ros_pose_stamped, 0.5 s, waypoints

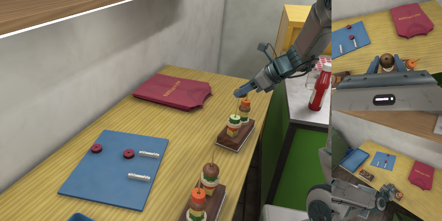R 248 -475 230, 67 -25 -70, -36 -93 -1, 43. Base. Camera 312 374 657, 20 -82 -53, -97 -23 0
pose: {position: {x: 0.2482, y: -0.4750, z: 0.2304}, orientation: {x: 0.907, y: -0.170, z: 0.379, w: 0.064}}
gripper: {position: 0.0429}
base: {forward: 0.0000, left: 0.0000, turn_left: 0.000}

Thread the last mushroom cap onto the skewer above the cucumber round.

pose: {position: {x: 0.2495, y: -0.4750, z: 0.2066}, orientation: {x: 0.907, y: -0.170, z: 0.379, w: 0.065}}
gripper: {position: 0.0414}
base: {forward: 0.0001, left: 0.0000, turn_left: 0.000}
